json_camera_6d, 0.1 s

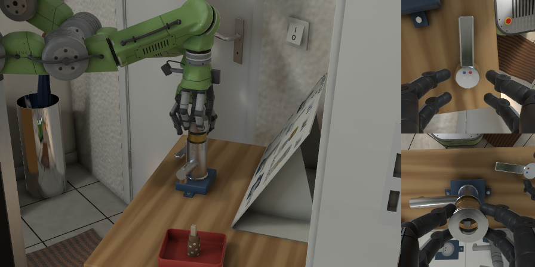R -8 -31 1452, -2 90 43, 29 -41 87, 30, tips 18 -23 146, 18 23 146, -18 25 146, -18 -24 146. L -21 -8 1661, -2 90 43, -88 -22 42, 46, tips 18 31 147, 18 -31 147, -18 -31 146, -18 31 147. Camera 777, 2 -90 -43
{"right": {"position": [-0.008, -0.031, 1.452], "rotation": [-0.958, -0.139, 0.251, 0.286, -0.407, 0.868], "gripper": 0.030, "thumb": [0.018, -0.023, 0.146], "index": [0.018, 0.023, 0.146], "middle": [-0.018, 0.025, 0.146], "ring": [-0.018, -0.024, 0.146]}, "left": {"position": [-0.021, -0.008, 1.661], "rotation": [-0.472, 0.376, -0.798, -0.882, -0.218, 0.419], "gripper": 0.046, "thumb": [0.018, 0.031, 0.147], "index": [0.018, -0.031, 0.147], "middle": [-0.018, -0.031, 0.146], "ring": [-0.018, 0.031, 0.147]}}

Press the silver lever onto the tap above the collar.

{"right": {"position": [-0.008, -0.030, 1.452], "rotation": [-0.958, -0.138, 0.251, 0.286, -0.408, 0.867], "gripper": 0.016, "thumb": [0.018, 0.005, 0.132], "index": [0.021, -0.019, 0.123], "middle": [-0.015, -0.017, 0.125], "ring": [-0.015, 0.017, 0.124]}, "left": {"position": [-0.020, -0.007, 1.662], "rotation": [-0.473, 0.374, -0.798, -0.881, -0.219, 0.419], "gripper": 0.046, "thumb": [0.018, 0.031, 0.147], "index": [0.018, -0.032, 0.147], "middle": [-0.018, -0.032, 0.146], "ring": [-0.018, 0.031, 0.146]}}
